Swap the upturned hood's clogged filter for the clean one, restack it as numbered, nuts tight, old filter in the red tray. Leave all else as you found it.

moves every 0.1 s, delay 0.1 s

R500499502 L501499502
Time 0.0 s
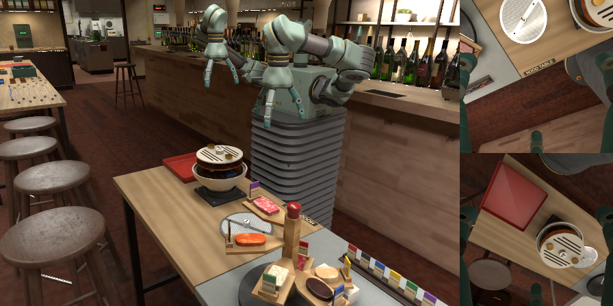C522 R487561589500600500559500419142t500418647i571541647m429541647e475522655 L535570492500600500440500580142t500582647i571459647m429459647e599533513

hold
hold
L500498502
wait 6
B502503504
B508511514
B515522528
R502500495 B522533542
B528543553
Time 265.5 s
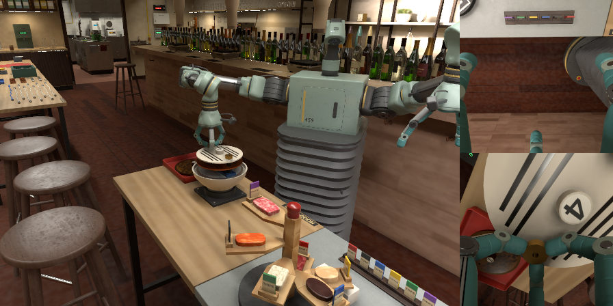C522 R483617548500600500415500447022t500480631i515510631m484509631e459561614 L621570426500600500411500546142t500582647i571459647m429459647e670533472

R501499501500576500500
R501499501500576500500
R501499501500577500500e500502497
R501499501500577500500
R501499501500577500500
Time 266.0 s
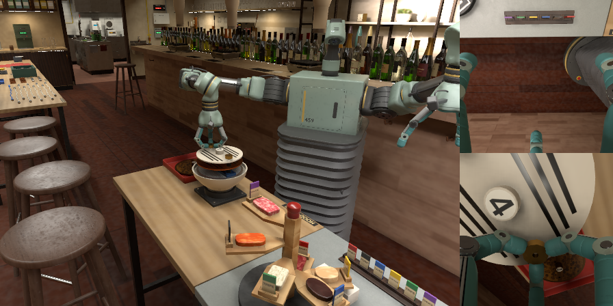C522 R483617549500600500415500553022t500480631i515510631m484509631e459563615 L621570426500600500411500546142t500582647i571459647m429459647e670533472

R502499501500576500500i494493496
R501499500501576500500
R501499500501576500500
R501499500501577500500
R501499500500577500500e499502498
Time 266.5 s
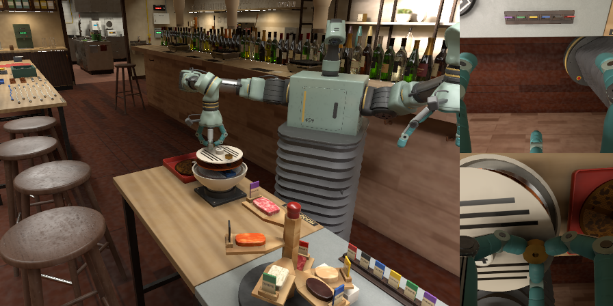C522 R483617549500600500511500599022t500480631i516509631m485509631e458565614 L621570426500600500411500546142t500582647i571459647m429459647e669533472

R501499500500577500500
R501499500500576500500
R501499501500576500500
R501499501500576500500
R501499501500577500500
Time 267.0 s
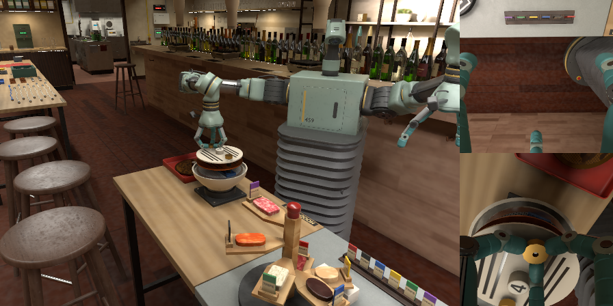C522 R484617548500600500595500532022t500480632i516509631m485509631e458567613 L621570426500600500411500546142t500582647i571459647m429459647e670533472

R500500501500577500500m505494495
R500500501501577500500e499503496
R501499501501577500500
R501499501500576500500
R501499501500572500500
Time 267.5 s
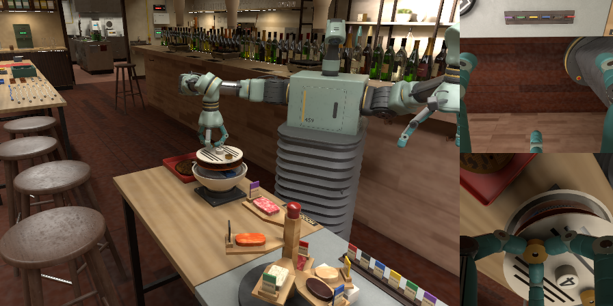C522 R483617548500600500570500428022t500479632i516509631m485509631e458569613 L621570425500600500411500546142t500582647i571459647m429459647e670533472

R501499502500551500500
R501499501500528500500
hold
hold
hold
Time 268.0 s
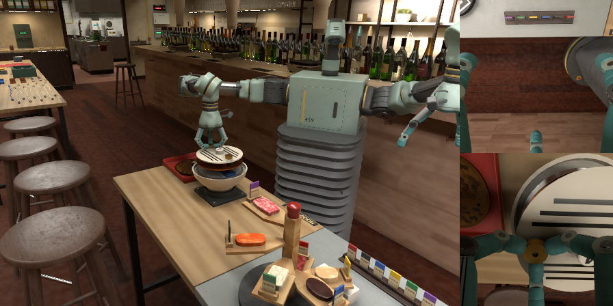C522 R483617548500600500509500400022t500479632i516509631m485509631e458570612 L621570426500600500411500546142t500582647i571459647m429459647e670533472

R502498501t500506497i495495497m504496497
R502497501500495500500t500502499i498498499m502498499
R502495501500475500500t500499500i501500500m499500500
R502493502500451500500t500498500i502501500m498501500
R502494502500433500500t500497500i503501500m498502500e501491498
R502496502500426500500m499502499e500491501
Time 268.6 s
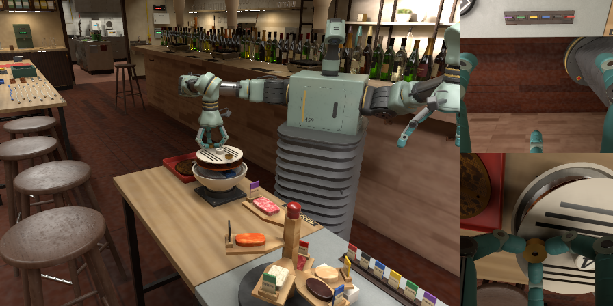C522 R483616548500600500532500405025t500478632i517510631m482509632e458570612 L621570426500600500411500546142t500582647i571459647m429459647e670533472

R501498501499424500500i502501500m498502500
R501498501499423500500t500499500i502501500m498502500
R501499501500423500500i502502501m497501501
R501499502500424500500m498501501
R501499502500424500500t500500501
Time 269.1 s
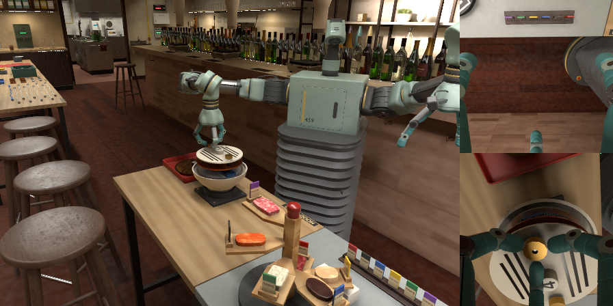C522 R484615548500600500599500487031t500475632i520511632m480512631e458567613 L621570426500600500411500546142t500582647i571459647m429459647e670533472

R500498502499424500500i501500501m499501501
R500498502499424500500
R500499501499424500500i501500500e501492500
R500499501500423501500
R500499501500423501500
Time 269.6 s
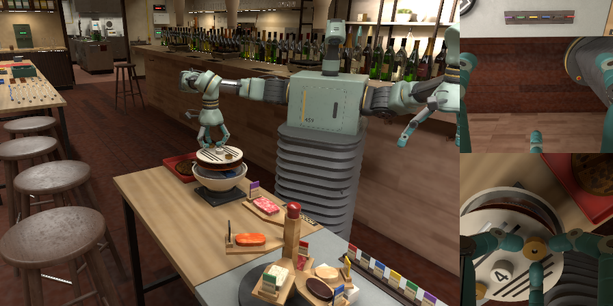C522 R483615549500600500555500583033t500475633i521512633m479512632e458565614 L621570426500600500411500546142t500582647i571459647m429459647e670533472

R500499501500423500500
R500499501500424500500
R500498500499424500500
R500498500499424500500
R500499500500424500500
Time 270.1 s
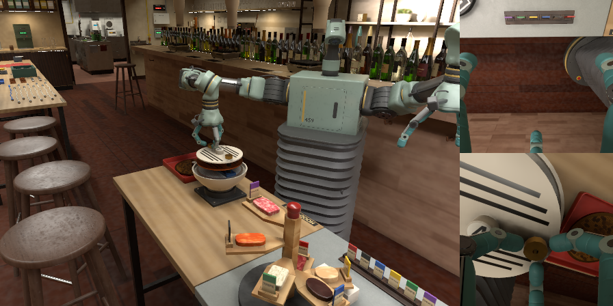C522 R483616549500600500448500586034t500475633i522512632m479512633e459563614 L621570426500600500411500546142t500582647i571459647m429459647e670533472

R500499500500424500500
R500499500500424500500e501492497
R500498500500424500500
R501499500500424500500
R501500500500424500500t500505500i496498500m503498500
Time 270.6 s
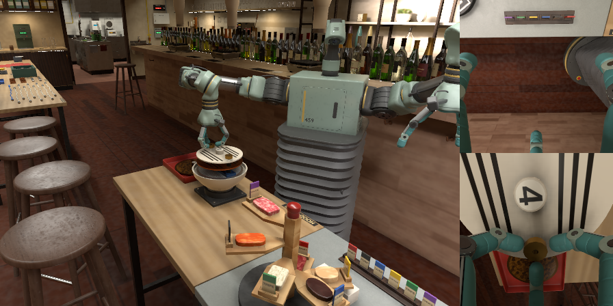C522 R483616548500600500400500491034t500475633i522512632m479512633e459561614 L621570426500600500411500546142t500582647i571459647m429459647e670533472

R502503500500423500500m504497500
R501504500499427500500t500505500i496498500
R501503500499448500500t500499499i498499500m502499500
R501502501500473500500t500501498i499498498m503499498
Rt500505496i496495496m507497495
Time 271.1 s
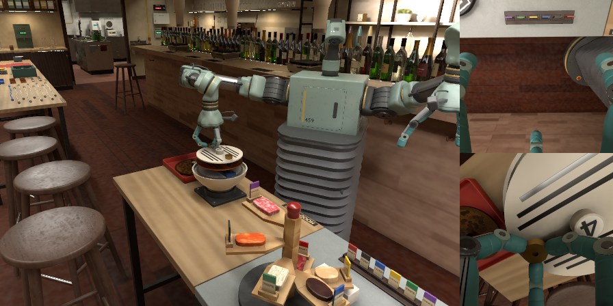C522 R483617548500600499459499409024t500479633i515511632m482510633e459560615 L621570426500600500411500546142t500582647i571459647m429459647e670533472

Rt500509495i493493494m510494493
R502500501t500508496
R501500501501504500500
R501500501501525500500
R501500501501549500500m507495495
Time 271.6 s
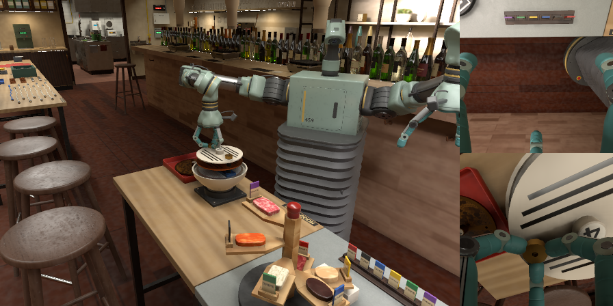C522 R483617548500600499466499406022t500480632i515511631m485509631e459560615 L621570426500600500411500546142t500582647i571459647m429459647e670533472

R501500502501568500500e499502498
R501500502501576500500
R501500502501578500500
R502500502501578500500
R502500501501577500500
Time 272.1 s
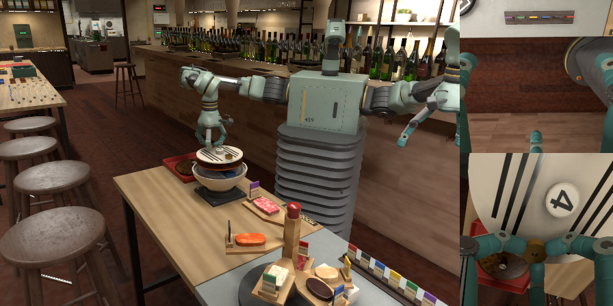C522 R483617548500600500406500467022t500480632i515510631m485510630e459562615 L621570426500600500411500546142t500582647i571459647m429459647e670533472

R502500501500577500500
R502500501500577500500e500501497
R502500501500577500500
R502500501500577500500
R502500501500577500500
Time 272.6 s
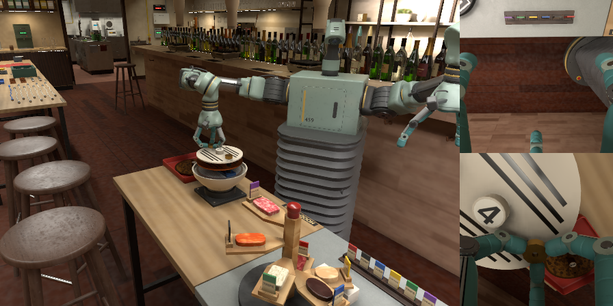C522 R483617549500600500429500570022t500480632i515510631m485510630e459563615 L621570426500600500411500546142t500582647i571459647m429459647e670533472

R501500500500578500500t500506496m506493495
R501500500501578500500
R501500500500577500500
R501500500500577500500
R501500500500577500500e499503498
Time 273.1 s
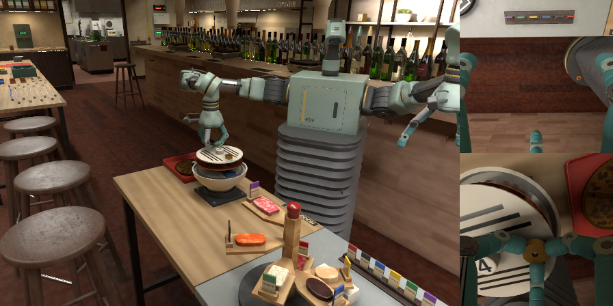C522 R483617549500600500533500594022t500480632i516510631m485510630e458565614 L621570426500600500411500546142t500582647i571459647m429459647e670533472

R501500500500577500500
R501500500500577500500
R500500500500577500500
R500500500500577500500
R500500500500577499500
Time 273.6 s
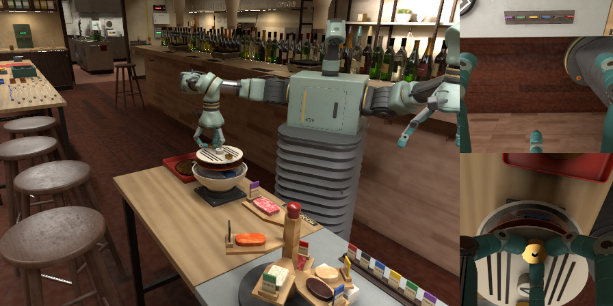C522 R484617548500600500599500511022t500479632i516510631m486510630e458567613 L621570426500600500411500546142t500582647i571459647m429459647e670533472

R500500501501577500500e499503496
R500500501501577500500
R500500501501576500500
R500500501500572500500m506493495
R500500502500551500500
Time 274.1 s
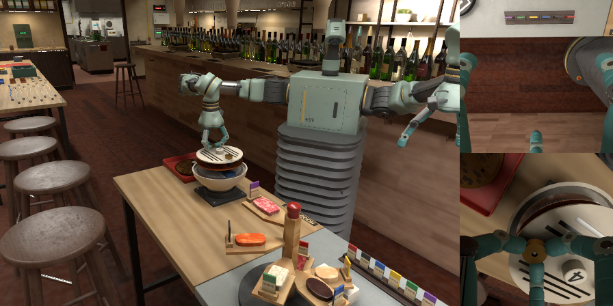C522 R483617548500600500552500415022t500479632i515510630m485509630e458569613 L621570425500600500411500546142t500582647i571459647m429459647e670533472

R501500502500528500500
hold
hold
hold
R501499502t500505498i495495497m504494497
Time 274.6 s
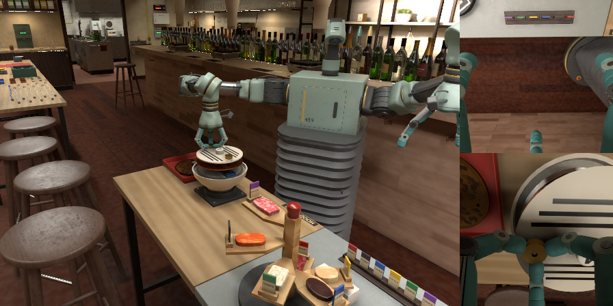C522 R483617548500600500509500400022t500479632i515510630m485509630e458570612 L621570426500600500411500546142t500582647i571459647m429459647e670533472

R501497502500495500500t500502499i498498499m502498499
R502495502500474500500t500499500i501500500m499500500
R502493502500450500500t500498500i502501500m498501500
R502493502500432500500t500496500i503501500m497502500
R502495501500426500500e500492499
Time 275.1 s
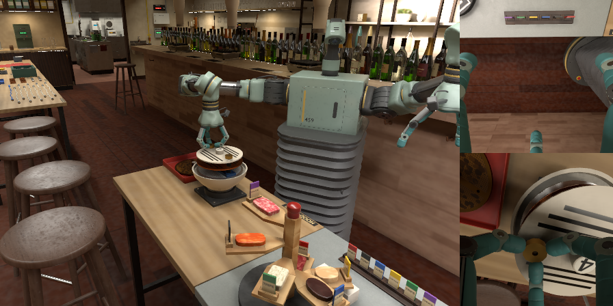C522 R483616548500600500542500409025t500477632i516511631m483510631e458570613 L621570426500600500411500546142t500582647i571459647m429459647e670533472

R501498501500424500500t500498500i502501500e500492500
R501499501500424500500i502501500m498501500
R500499501499424500500i503500501m498501501
R501499502499424500500m498501501
R501498502499424500500m498501501
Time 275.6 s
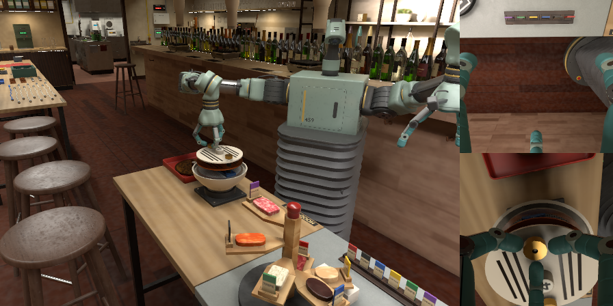C522 R483616548500600500600500498031t500475632i520512631m480511631e458567613 L621570426500600500411500546142t500582647i571459647m429459647e670533472

R501498502500424501500i501500501
R500498501500424501500m499501501
R500499501500423500500e501492498
R500499501500423500500
R500499501500424500500
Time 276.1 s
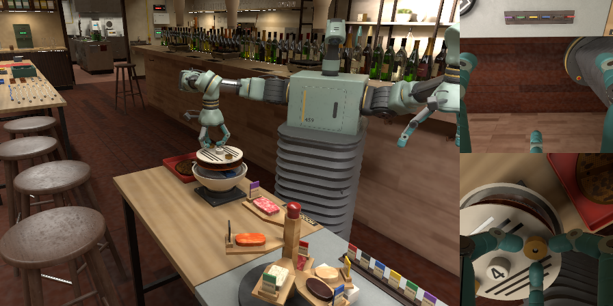C522 R483615549500600500545500589033t500475632i521512632m478513633e458565614 L621570426500600500411500546142t500582647i571459647m429459647e670533472

R500499501499424500500t500500501i501500500
R500499501499424500500
R499499501500424500500
R499498500500424500500
R500498500500424500500
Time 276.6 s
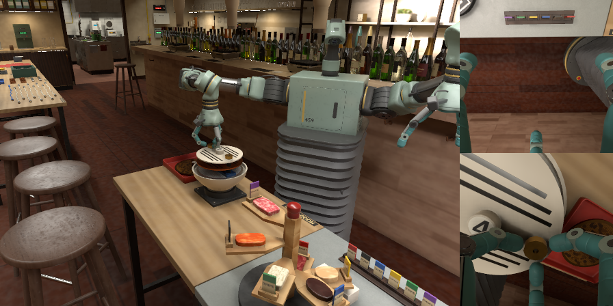C522 R483616549500600500439500579034t500475633i522512632m478513633e459563614 L621570426500600500411500546142t500582647i571459647m429459647e670533472

R500499500500423500500e501492497
R501499500500423500500
R501499500499424500500
R501499500499424500500
R501500500500424500500t500505500i496498500m504498500
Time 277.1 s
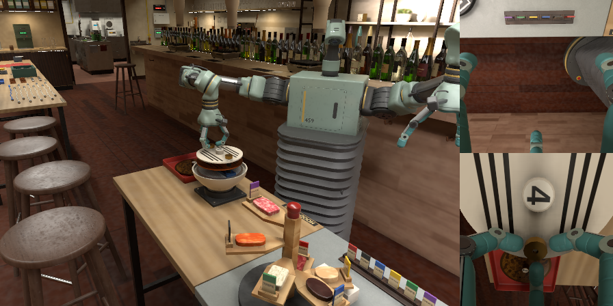C522 R483615548500600500402500479034t500475633i522512632m478513633e459561614 L621570426500600500411500546142t500582647i571459647m429459647e670533472

R501503500500424500500m504497500
R501505500500428500500t500505500i496498500m504497500
R501504500500448500500t500504500i496498500m504498500
Rt500501498i499498499m502499498
Rt500504496i497495497m506497495
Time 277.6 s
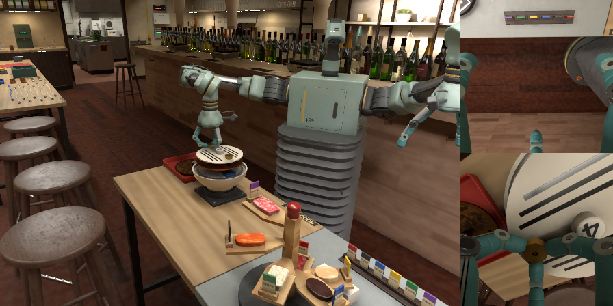C522 R483617548500600500462500407023t500479634i515511632m483510633e459560614 L621570426500600500411500546142t500582647i571459647m429459647e669533472

Rt500507494i494493494m509494493
R501501501t500508495i493493494
R501501501501504500500m508495495
R501501501501525501500e499498497
R501501501501549500500
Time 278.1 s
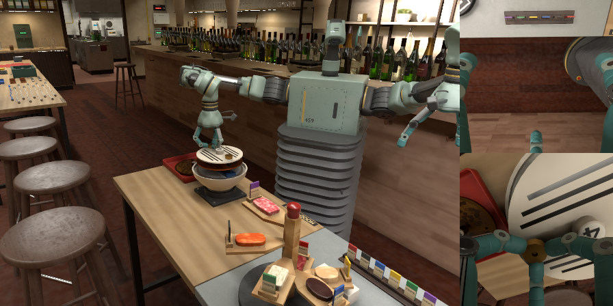C522 R483617548501600499464500407022t500479632i515510631m485509631e459560615 L621570426500600500411500546142t500582647i571459647m429459647e669533472

R501501502501568500500
R501500502501575500500
R501500502501578500500
R501500502501578500500m506494496
R501500502501578500500e499503498
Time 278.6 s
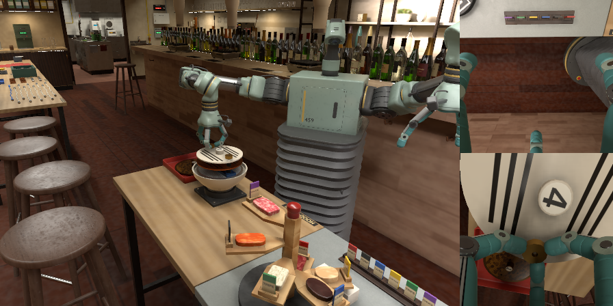C522 R483617548500600500403500477022t500479632i516510631m485510631e459562615 L621570426500600500411500546142t500582647i571459647m429459647e670533472

R502500502500578500500
R502500502500578500500
R502500501500578500500
R502500501500577500500
R502500501500577500500i492494494m506493496e499503498
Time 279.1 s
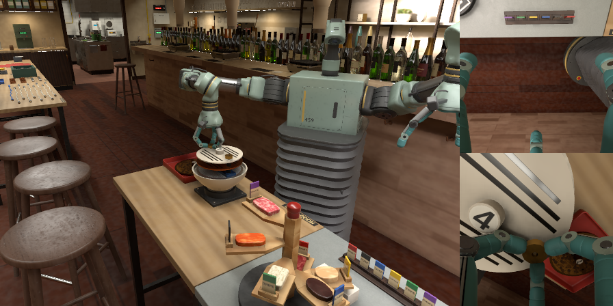C522 R483617549500600500437500578022t500480632i516510631m485510631e459564615 L621570426500600500411500546142t500582647i571459647m429459647e670533472

R502500500500578500500
R502500500501578500500
R502500500500577500500
R502500500500577500500
R502500500500577500500m505492496
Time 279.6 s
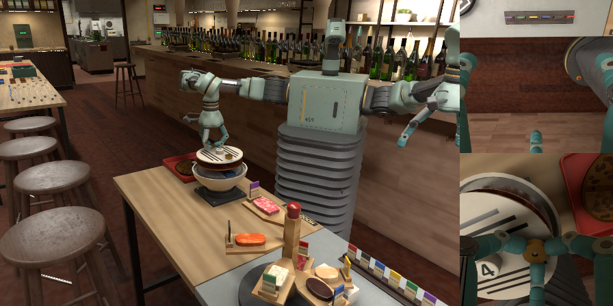C522 R483617549500600500543500590022t500480632i516510631m485510631e458565614 L621570426500600500411500546142t500582647i571459647m429459647e670533472

R501500500500577500500e500502495
R501500500500577500500
R501500499500577500500
R500500500500577500500
R500500500500577499500
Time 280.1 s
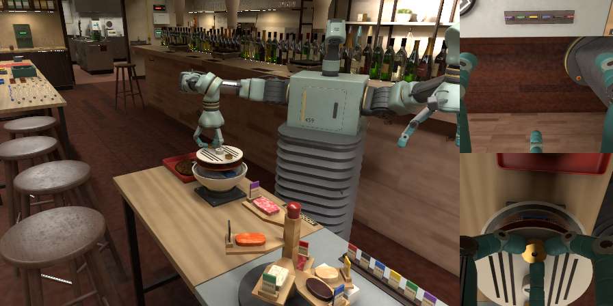C522 R484617548500600499600500500021t500479632i516509631m486509631e458567614 L621570426500600500411500546142t500582647i571459647m429459647e670533472

R500500500501577500500
R500500500501577500500
R500500500501577500500e499502496
R500500501500573500500
R500500501500552500500m504492496
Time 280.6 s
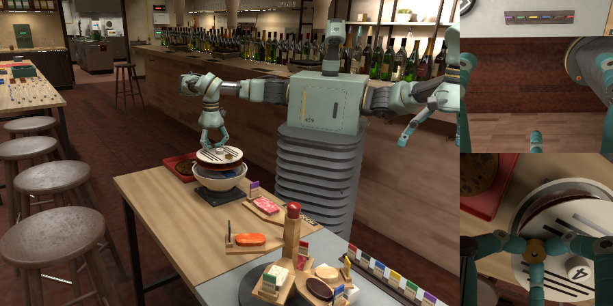C522 R483617548500600500542500409022t500479632i515509631m485509631e458569613 L621570426500600500411500546142t500582647i571459647m429459647e670533472

hold
hold
hold
hold
R501499501t500506497i494495496m504495497
R501497501500496500500t500502499i498498499m501498499
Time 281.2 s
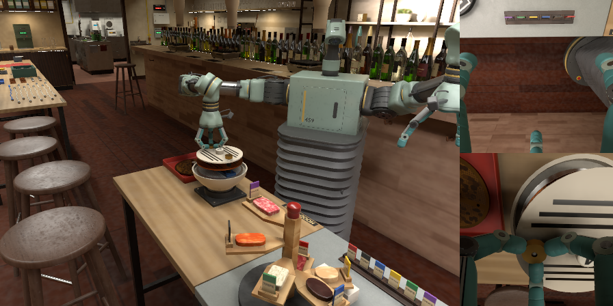C522 R483617548500600500509500400022t500479632i515510630m484509631e458569612 L621570426500600500411500546142t500582647i571459647m429459647e670533472

R501495502500475500500t500499500i501500500m499500500
R501493502500451500500t500498500i502501500m498501500
R501493502500432500500t500497500i503501500m497502500
R501495501500426500500t500497500
R501497501500424500500t500498500i502501500m498502500
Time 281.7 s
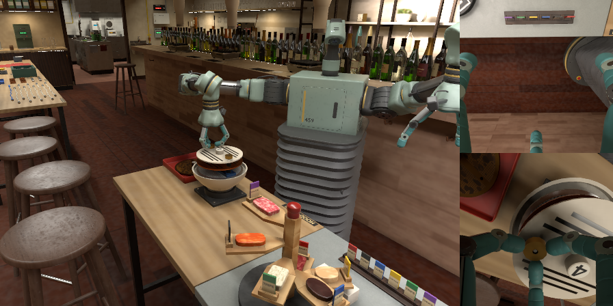C522 R483616548500600500561500420027t500476632i517511631m482510631e458568613 L621570426500600500411500546142t500582647i571459647m429459647e670533472

R501498501500424500500i503501501m498502501
R501499502500424500500i503501501
R501499502500424500500m498501501e501492500
R501499502500424500500
R501498502500423500500i501500501
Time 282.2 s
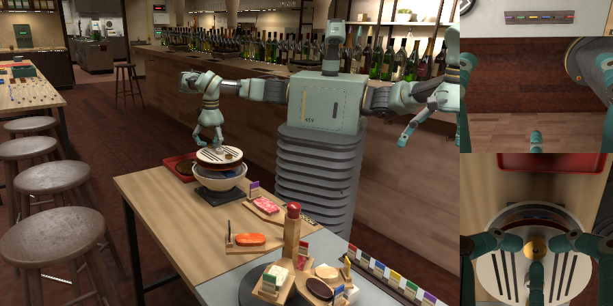C522 R483616548500600500598500520033t500475632i521512632m479512632e458567613 L621570426500600500411500546142t500582647i571459647m429459647e670533472

R500499501499423500500t500500501
R500499501499424500500
R500499501500424500500
R500498501500424500500
R500499501500424500500
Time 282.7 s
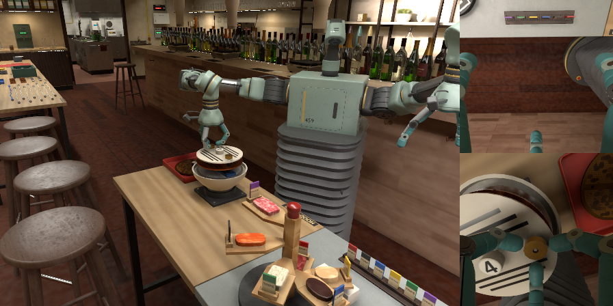C522 R483615549500600500524500597034t500475633i521512633m479512632e458565614 L621570426500600500411500546142t500582647i571459647m429459647e670533472

R500499501500424500500e500495500
R500499501500424500500
R500498500500424500500
R500499500499424500500
R500500500499424500500t500505500i496498500m503498500e501494499
